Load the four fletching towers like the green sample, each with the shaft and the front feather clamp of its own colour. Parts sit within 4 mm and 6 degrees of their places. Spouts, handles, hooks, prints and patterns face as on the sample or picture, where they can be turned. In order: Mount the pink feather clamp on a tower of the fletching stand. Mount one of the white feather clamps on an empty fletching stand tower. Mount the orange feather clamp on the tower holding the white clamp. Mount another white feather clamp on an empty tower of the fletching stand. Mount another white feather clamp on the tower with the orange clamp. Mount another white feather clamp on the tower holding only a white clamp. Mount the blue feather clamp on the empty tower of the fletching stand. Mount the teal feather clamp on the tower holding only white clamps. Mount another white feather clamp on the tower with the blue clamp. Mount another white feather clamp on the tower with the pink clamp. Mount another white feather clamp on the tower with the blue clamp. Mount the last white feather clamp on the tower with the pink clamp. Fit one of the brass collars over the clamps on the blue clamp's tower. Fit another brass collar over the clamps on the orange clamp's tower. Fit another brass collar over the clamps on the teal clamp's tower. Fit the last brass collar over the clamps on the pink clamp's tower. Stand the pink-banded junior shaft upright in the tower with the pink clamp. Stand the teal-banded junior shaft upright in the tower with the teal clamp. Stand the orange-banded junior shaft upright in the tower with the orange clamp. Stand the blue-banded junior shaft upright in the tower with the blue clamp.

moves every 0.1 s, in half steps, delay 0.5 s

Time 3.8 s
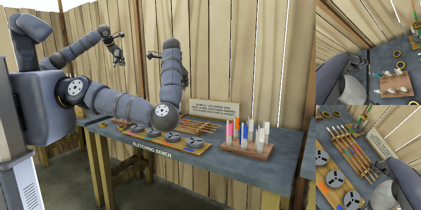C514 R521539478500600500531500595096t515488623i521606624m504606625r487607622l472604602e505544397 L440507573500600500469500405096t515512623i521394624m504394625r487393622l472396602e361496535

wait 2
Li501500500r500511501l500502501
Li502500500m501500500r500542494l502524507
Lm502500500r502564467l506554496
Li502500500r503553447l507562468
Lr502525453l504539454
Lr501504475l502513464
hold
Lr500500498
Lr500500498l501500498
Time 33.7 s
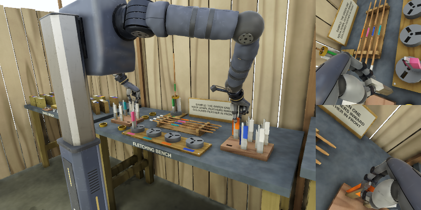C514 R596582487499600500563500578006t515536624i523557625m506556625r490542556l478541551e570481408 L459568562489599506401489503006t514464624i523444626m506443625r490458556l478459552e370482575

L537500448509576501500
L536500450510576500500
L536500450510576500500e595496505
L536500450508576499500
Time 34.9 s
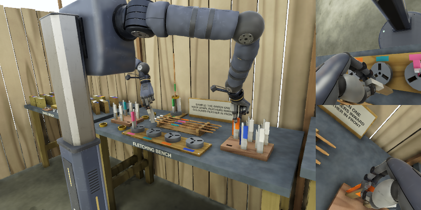C514 R596582487499600500563500578006t515536624i523557625m506557625r490543556l478542551e570481408 L484568530519594527512471595006t514464624i523444626m506443625r490458556l478459551e425483583

L534508460501564491500e555506468
L526516467500548493500e543512472
L519522474500532497500e529518477
L509524484500516497500e517518483
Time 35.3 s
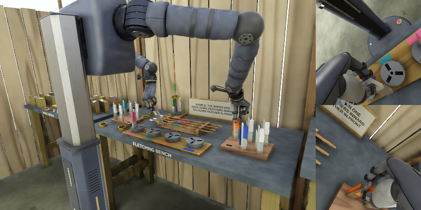C514 R596582487499600500563500578006t515536624i523557625m506557625r490543556l478542551e570481408 L493568520536592516558465573006t514464624i523444626m506443625r490458556l478459551e442483578

L503516492e509508491
L500508497
hold
hold
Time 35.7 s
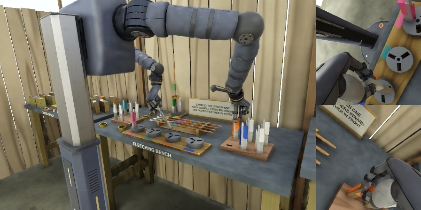C514 R596582487499600500563500578006t515536624i523557625m506557625r490543556l478542551e570481408 L500570511544590498583460540006t514464624i523444626m506443625r490458556l478459551e453484571

L496506499499496502500
L493510500498492503500
L492510501498494503500
L494506501
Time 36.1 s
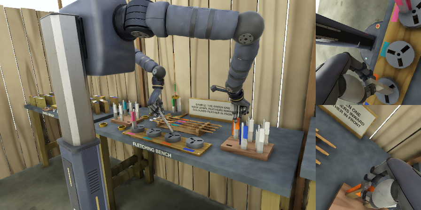C514 R596582487499600500563500578006t515536624i523557625m506557625r490543556l478542551e570481408 L501574508545589494585459534006t514464624i523444626m506443625r490458556l478459551e456486569

L496504502499500504500
L499500504497500510500
L509496511493500517500
L520494517490500525500
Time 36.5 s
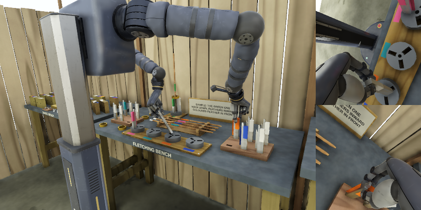C514 R596582487499600500563500578006t515536624i523557625m506557625r490543556l478542551e570481408 L501576508544590495584461537006t514464624i523444626m506443625r490458556l478459551e455487569

R500500500 L530494517489498532500
L538494513491498536500
L538498503498500533500
L534502490506502526500
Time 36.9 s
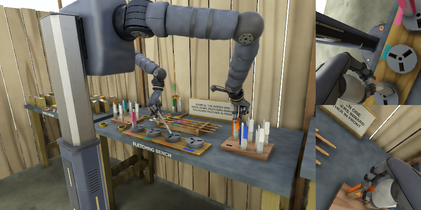C514 R596582487499600500563500578006t515536624i523557625m506557625r490543556l478542551e570481408 L500576509539592493586466538006t514464624i523444626m506443625r490458556l478459551e455488569

L530504482514502522500e551524433
L527508480519500518500e541530433
L520512480518500513500e532528439
L514514483513500509500e523522450
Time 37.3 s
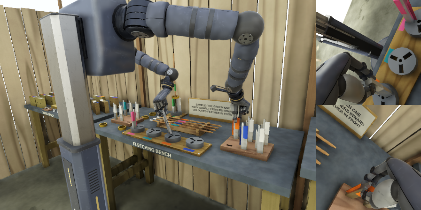C514 R596582487499600500563500578006t515536624i523557625m506557625r490543556l478542551e570481408 L506575512517598487591489541006t514464624i523444626m506443625r490458556l478459551e461491563

L509514491e512516469
L502516497t505475490i497515494m500512494r500499499e501518486
L499510502e495514496
Le498506499
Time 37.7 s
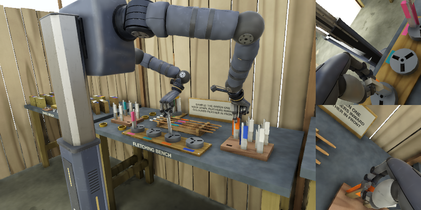C514 R596582487499600500563500578006t515536624i523557625m506557625r490543556l478542551e570481408 L512577509501600496592500540006t514464624i523444626m506443625r490458556l478459551e471496550

hold
hold
R500494500t501524490i498487494m500489495 L500502500t503480493i498511496m498509496
R500488500 L500504500t501493498i499504499m499503499e497510498
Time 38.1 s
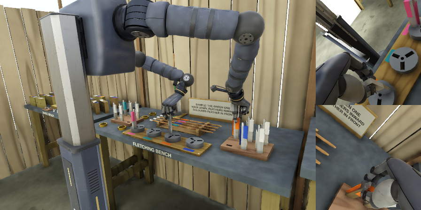C514 R596582487499600500563500578006t515536624i523557625m506557625r490543556l478542551e570481408 L513580507498600500592502540005t514464624i523444626m507443625r490458556l478459551e474500542

R500474500 Lt500501500i500499500m500499500e495514496
R497462500 L497500500502500501500t500502500i500498500m501498500
R488452499499506502500 L499490502t500503500i500497500m501497500
R474452498496516505500 L499476502t500504500i500496500m501496500
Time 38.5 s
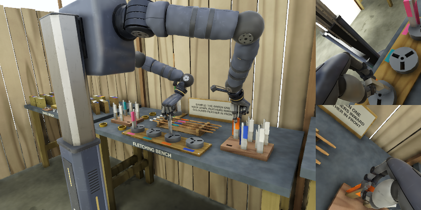C514 R596582487499600500563500578006t515536624i523556625m506557625r490543556l478542551e570481408 L513580507498600500592502540006t515465624i523444626m508443625r490457556l478459551e474501542

R447460499497532510500 L495458506t500506500i500491500m499493500r500502504l500501502
R421472497498546513500 L488446516498498499500t501504500i500493499m499495500r500501504l501502505e490468542
R397486495497558518500 L475450541498494499500m498497500r500502507l500501504
R383496495498566520500 L460464565500490500500
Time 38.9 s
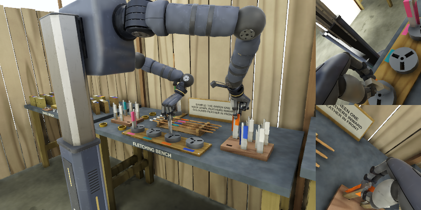C514 R596575487499600500563500577006t514536624i524556625m507557625r490543556l478542551e570478406 L513580507498600501592502539010t514467625i524442626m508441625r490457556l478459551e473502542

R377502495499570522500e508522540 L447484590500486500500r500500504l500500502
R377502493502572521500t503524490i497488495m499488494 L441496603500484500500r500500502
R377502493505572521500 L434502608499484502500r500500502e419490572
R375502492508572520500 L434504605499484502500t500499500r500500502l500500502e414486564
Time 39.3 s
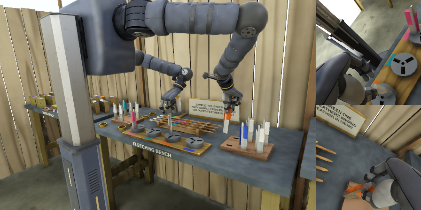C514 R583568487491600500581507558006t514536624i524556625m507557626r490543556l478542551e570476402 L511570510499600501591501540022t515472625i524435626m507435625r490459559l478460554e472498547

R375502489510570520500 L436504606500482500500r500500502e417484556
R376502487513570517500 L436502606500482500500e416486548
R384506490512566514500 L436502606500484500500l501500501e419484540
R397510495513560512500 L436504606500484500500e425484532
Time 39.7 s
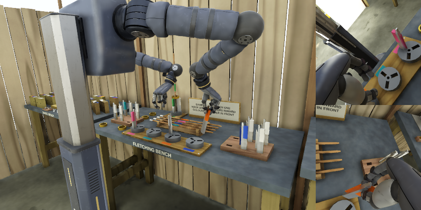C514 R557568485478597509597521511006t514536624i523556625m507557625r490543556l478542551e571481409 L500567529499600501587501550023t515472624i524434625m506435625r490459564l478460557e459495563

R427518499511546508500 L436504606500484500500e430486526
R456524503506530505500 L436502606500484500500l500501501e434488519
R483522503 L437502608500484500500e441488514
R498518503 L438502606500484500500e453490510
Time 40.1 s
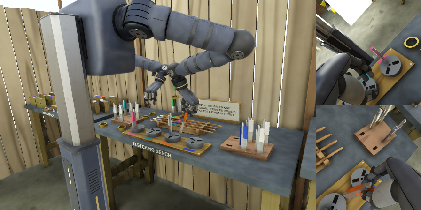C514 R531568484476592530587534465006t514536624i523556625m507557625r490543556l478542551e570493419 L486568552499600500580501560022t515472624i524434625m506435625r490460566l478460559e441492576

R502510501502500501500 L441502598502486501500e461490506
L448502586503486500500
L462502564501490498500
L475502538500494500500
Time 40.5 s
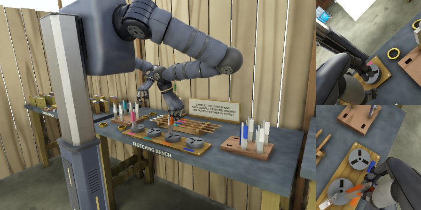C514 R517572485482589542572541444006t514536624i523556625m507557625r490543556l478542551e564506428 L473569575499600499572501569022t515472624i524434625m506435625r490460566l479461559e426489582

Rt504524490i499488495m498487493 L490500517
hold
hold
hold
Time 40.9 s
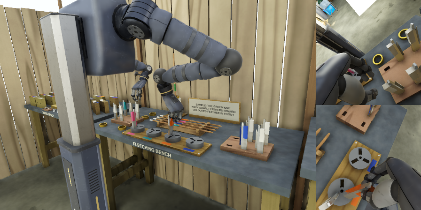C514 R517573485482589542572541444006t514536624i523556625m507557625r490543556l478542551e564507428 L461569595500600500564500577022t515472624i524434625m506435625r490460566l478461560e417487584

R502506501499500502500 L501514498
R502512501498500503500 L501530498
R503512500 L501548498
R502508497498500499500 L503554500503500500500t500496500i500504500m500504500
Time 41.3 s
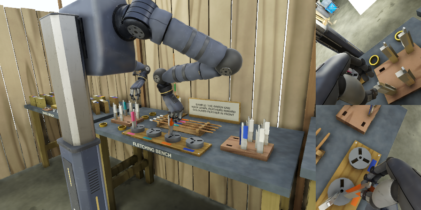C514 R517573485482589542572541444006t515536624i524556625m506557625r490543556l478542551e564507428 L459569598500600499563501578022t515472624i524434625m506435625r490460566l478461560e416487584

R498504496498500496500 L503544500t500495500m500505500
R494500498495500494500 L500526500t500495500i500504500m500505500
R486498502488500486500e489512556 L500512500t500495500i500505500m500505500
R476494510482502477500e481516595 Lt500496500m500505500
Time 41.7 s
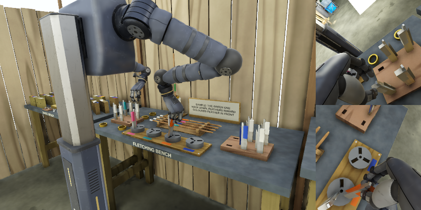C514 R517575485481589542571542443006t515536624i524556625m506557625r490543556l478542551e564507428 L459573598500600499563501578022t515472624i524434625m506435625r490460566l478461560e418489583

R470494521477500474500e468516620 Lt500495500i500505500m500505500
R470494528474500474500e459510621 Lt499500500m500500499
R479498532473500483500e464496605 Lt500490497i499504499m500504498r500500499l501500499
R488502533471500492500e471484585 Lt502480492i498507496m499508495r500500497l501500497
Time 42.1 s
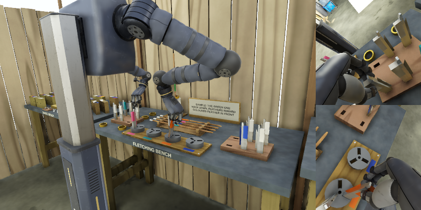C514 R517576484484591539572537442006t515536624i524556625m506557625r490543556l478542551e563508429 L460582598500600501563500578013t515467624i524438625m506440625r490460566l478461560e421494581

R498504533473500500500e482474566 Lt503473488i498511495m499512494
R504506532476500505500e488470551 Lt503475489m499512494r500500497
R507512527480500508500e493474537 Li498512496m499513494r500500497l501499497
R506514522485500507500e493482527
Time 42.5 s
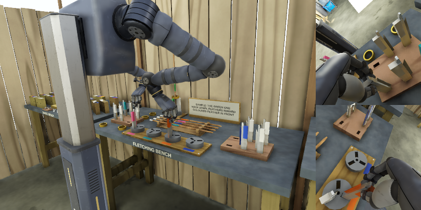C514 R512575488501597523577514438006t515536624i524556625m506557625r490543556l478542551e557511451 L460581598500600501563500578009t515466625i524442626m506442626r490460566l478461560e421494581

R505516511492500504500e494488518 Lr500500497
R500514503497500500500e495492514 Lr500500497l500500498
R500510500e497496508
Li498512495r500499497l500500498
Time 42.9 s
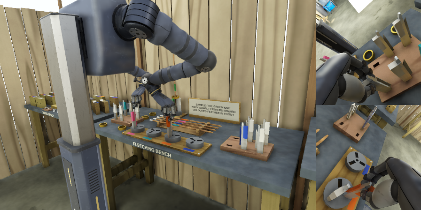C514 R512576495501600505577502436006t515536624i524556625m506557625r490543556l478542551e553506466 L460582598500600501563500578006t515463624i524442625m506442625r490460563l479461557e421495581

hold
hold
Rt502513496i498494498m499494497e500496503 L500494500r500499499l500499499
R498502499t499500500i500499500m500499500e501488508 L500486500
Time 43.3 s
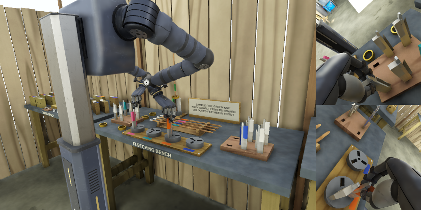C514 R512580496499600499577500436006t515536624i524556625m506557625r490543556l478542551e551503471 L459582598500600501563500578006t515463624i523442625m505443625r490460560l479460554e421495581

Rt500498500i500501500m500501500e498486513 L500474500
R500498500t500497500i500503500m500503500 L501462498r499499499l500499499e487474511
R503488500t500497500i500504500m500504500e504486505 L507452490499498502500e490470510
R503474500t500495500i500507500m500507500r500499502l500499501e508480503 L516450477498496503500
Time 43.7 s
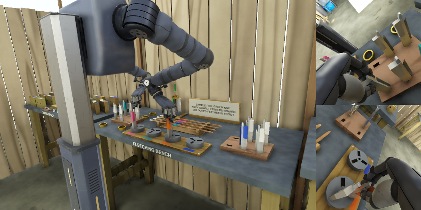C514 R512580497499600499577500436006t515536624i524556625m506557625r490543556l478542551e551503471 L460582598500600501563500578006t515463624i523442625m505443625r490459557l479460552e421495581

R503456502500506503500t500496500i500506500r500496504l500500503e515466503 L534460453494490508500
R506446505501512506500r500499505l500499503e520446507 L549474432493486513500
R521450512502528511500r500497505l501498506e527434500 L563488412491482516500
R532466521502544518500r500500506e534446480 L572498404490478517500
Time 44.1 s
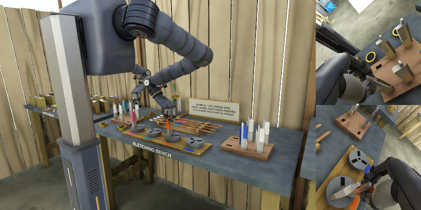C514 R512580496499600499577500436011t515532624i524558625m506559625r490543556l478542551e551501473 L460575598500600501563500578006t515463624i523442625m505443625r490458557l478459551e419491582

R540484526502558524500l500500503 L574502398487478518500
R543494526503566527500i499500500l500500502 L574500398487478518500
R547500517503570530500r500500502 L573502399488478516500e565526468
R547502507506572529500 L573502399487478515500e566524464
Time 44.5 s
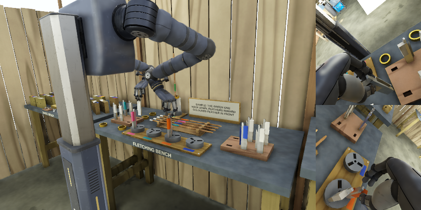C514 R513570497496600500573503431021t515528624i524565625m506565625r490541560l478541554e554493474 L467568587493600497556507582006t515463624i523442625m505443625r490458556l478458551e422488583

R548502495505572528500 L573502399485478514500e562528458
R549502486505570528500l501500501e526522403 L570502400485478514500e558532453
R548504481506570526500 L564504408486480512500t502476490r500499499e552530451
R548504478505572524500 L554510418487482511500e547528452
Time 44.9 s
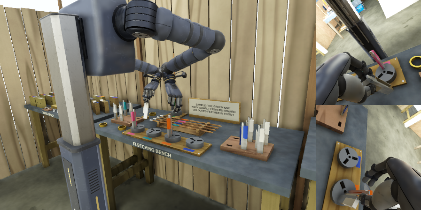C514 R521567503480598507535514407022t515528624i524565625m506565625r490540565l478540558e561487466 L482568565481597486540521589006t515463624i523442625m505443625r490458556l478458551e434494578

R547502480505572524500 L536518440490486507500e532526462
R545502478505572524500 L519524464493490503500
R544502480506572522500 L504522484497496500500
R543502482505572521500 L498516496
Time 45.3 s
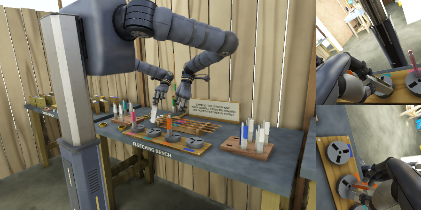C514 R531567502468592525480519404022t515528624i523565625m506565625r490540566l479539559e568490448 L497569543474593473523533591006t515463624i523442625m505443625r490458556l478458551e448500569

R543502482504572522500 L494508501500500500500
R544502480504574522500
R546502481505574521500 L499500502
R544502483505572521500
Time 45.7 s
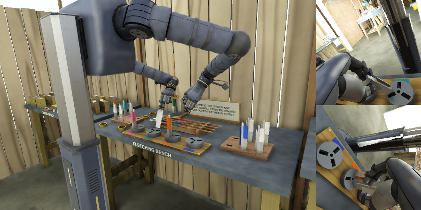C514 R541567499472585545431514429022t515528624i523565625m506565625r490540566l479539560e570492428 L504572531472589464513540591006t515463624i523442625m505443625r490457556l478458551e455506560

R544500483502572521500 L500500500
R546500484499574522500
R549500483499574522500
R549500483498572520500
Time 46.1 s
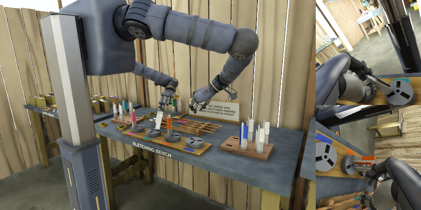C514 R551568495487580558403502476022t515528624i523565625m506565625r490540566l479539560e568492410 L503574531472589464513540591006t515463624i523442625m505443625r490457556l478458551e456507559

R552500483496572522500
R554500483494572523500
R558500485492572521500
R559500486491572523500
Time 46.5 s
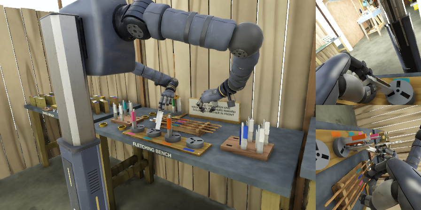C514 R562568492508580560405487530022t515528624i523565625m506565625r490540566l479539560e564490396 L504574531472589464513540591006t515463624i523442625m505443625r490457556l478458551e456507559

R562500486490570525500
R562498486490568525500
R557498487489560522500 Lt501476490i498513495m501512495
R548498488490552520500
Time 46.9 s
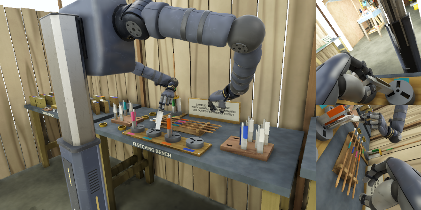C514 R574568487523585548437476574022t515528624i523565625m506565625r490540566l479539560e561487387 L503574531472589464513540591006t515463624i523442625m505443625r490457556l478458551e456507559

R549498491490548520500e520464527
R555500485488554523500e523462536
R566502481485564531500e526456546
R570498482487564532500e525460550
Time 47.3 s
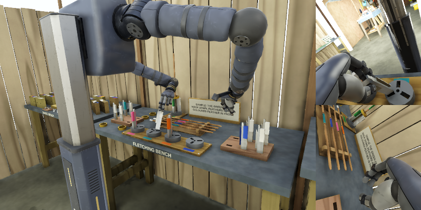C514 R587569483527592528486475596022t515528624i523565625m506565625r490540566l479539560e561483386 L503574531472589464513540591006t515463624i523442625m505443625r490457556l478458551e456507559

R558502485489556529500e518474543
R541500490492542521500e512488531
R525500493495526514500e506498516
R511498495497512508500e503502507
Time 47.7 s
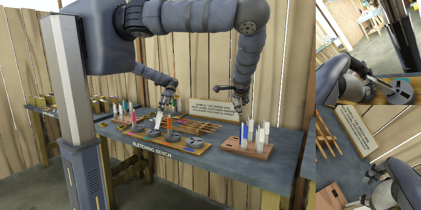C514 R598569480518598512527483595022t515528624i523565625m506565625r490540566l479539560e566475392 L503574531472589464513540591006t514463624i523442625m508442626r490457556l478458551e456507559

hold
Lt503477490i498512495m498513493
R499500502
hold
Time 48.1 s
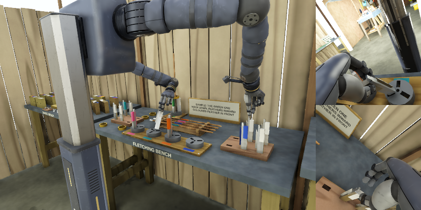C514 R609569477502600501561498580022t515528624i523565625m506565625r490540566l479539560e570469401 L504574531472589464513540591006t514463624i523442625m508442626r490457556l478458551e456507559

R500502500
R500514500 L498498503493494500500
R499528502e499526502 L498500506487490498500
R499546502498500499500e500538510 L498506506
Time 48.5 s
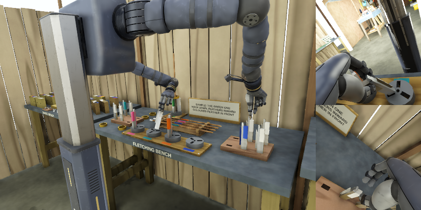C514 R610569476500600500563500578022t515528624i523565625m506565625r490540566l479539560e570469401 L504574531472589464513540591006t515463624i523442625m507442626r490457556l478458551e456507559

R500556500t500504500i500496500m500496500e501540516 L500510503496498499500
R500546500t500505500m500495500e501530516 L502510501
R498530499t500505500i500495500m500495500e500520510 L502508501
R500510500t500505500i500495500m500495500 L503502500504500501500
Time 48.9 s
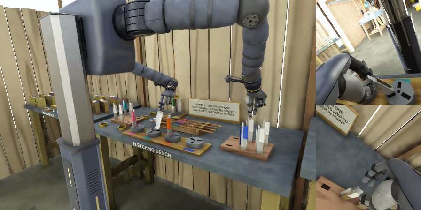C514 R610571476500600500563500578022t515528624i523565625m506565625r490540566l479539560e570470402 L503574531473588461511543590006t515463624i523442625m507442625r490457556l478458551e455507559

Rt500504500i500495500m500495500 L504500498510500500500
R499498502t500504500i500495500m500495500 L504496488520500497500
Rt500502499i500499499m500499499 L502494477528500495500
Rt501511496i499496498m500496497r500500498l500500499 L497492466535500493500
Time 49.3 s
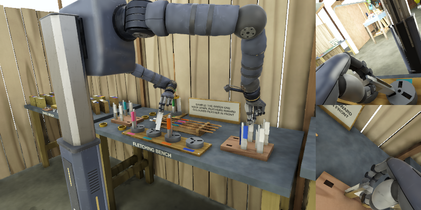C514 R610581477500600499563501578015t515532624i523562625m506561625r490540566l479539560e570478405 L504576532475587457509546588006t515463624i523442625m507443625r490457556l478458551e456509557

Rt502521492i498492496m499492495r500500497l500500497 L493492463534498490500t504476490e470468542
Rt503526489i498488495m499488494 L483496466528498485500e466472540
Rt502524490r500500497 L475500472520500480500e459480537
Rr500500497l501501498 L470504481512502477500
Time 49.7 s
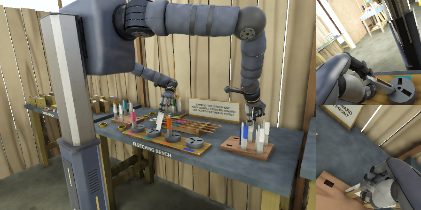C514 R610582477500600499563500578009t515534625i524557626m506557626r490540566l479539560e570479405 L504576531475591467510537593006t515463624i523443625m507443625r490457556l478458551e455508559

Rl501501498 L469508488505502476500
Rr500500497l501501498 L471512492502500480500
Rr500500497l500500498 L477514494502500484500
L488516496501500491500
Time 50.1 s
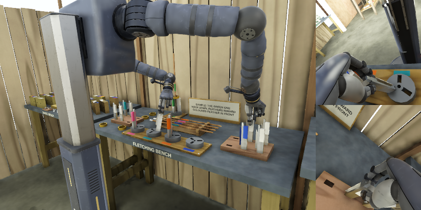C514 R610582477500600499563500578006t515536624i523557625m506557625r490540564l479539557e570479405 L503575524484598488511514598006t515463624i523443625m507443625r490457556l478458551e448502568

Rr500501497l500500498 L496516499
hold
hold
Rr500501499l500501498
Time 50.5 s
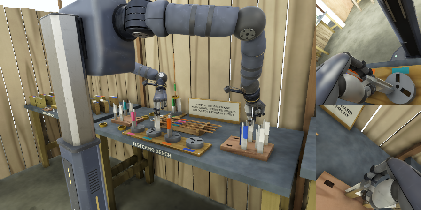C514 R609582477500600499563500578006t515536624i524557625m506557625r490540560l479540555e570479405 L497577522499600493513507599006t515463624i523443625m507443625r490457556l478458551e438501574

hold
hold
Rr499501499 L500492500
L500482500
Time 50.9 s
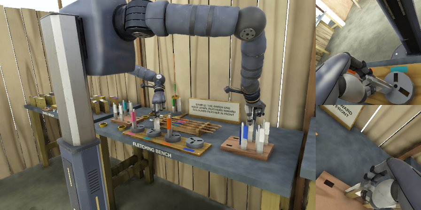C514 R610582477500600499563500578006t515536624i524557625m506557625r490541557l479541552e570479405 L496580522502600493514506599006t515463624i523443625m507443625r490457556l478458551e435502574

L503466502496500502500
L507456510490500507500
L520458524478502516500
L530468534468502524500e545504478
L533486536464502526500
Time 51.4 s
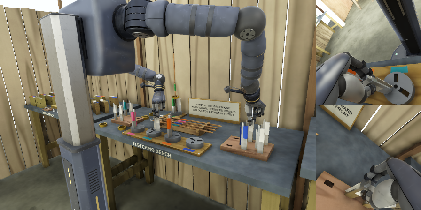C514 R610582477500600499563500578006t515536624i524557625m506557625r490542556l478541551e570479405 L496579522502600493514506599006t515463624i523443625m507443625r490457556l478458551e435502574

L531500535465504524500
L522512528472504522500
L512520521480502518500
L502522514487500511500t504476490i498511496m498513493
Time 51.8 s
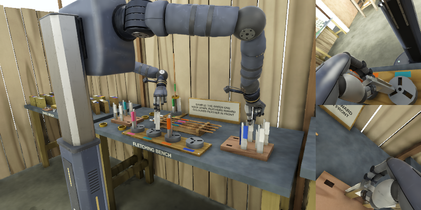C514 R609582477500600500563500578006t515536624i524557625m506557625r490542556l478541551e570479405 L499571525494598482513518597006t515463624i523443625m507443625r490457556l478458551e437500574

L495518506
L495512504
hold
hold
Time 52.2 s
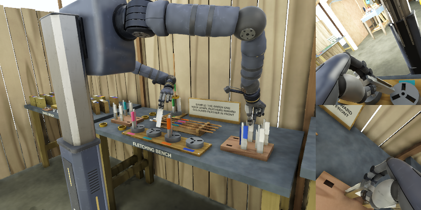C514 R610582477500600499563500578006t515536624i524557625m506557625r490542556l478541551e570479405 L504571531477589461510542590006t515463624i523443625m507443625r490457556l478458551e450505565

hold
L502500497502512501500
L504502495503522502500
L504506495502518501500
